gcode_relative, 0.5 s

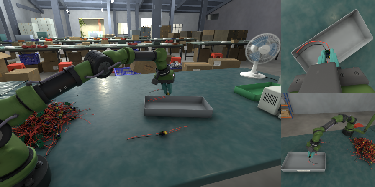R 660 -197 869, 38 -12 -92, 7 -99 15, 16. Camera -55 -455 1175, 78 48 -40, 52 -85 0

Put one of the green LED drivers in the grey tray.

G91 G1 X2.6 Y0.1 Z-24.7 A-0.4 B-0.2 C0.6 S11.3
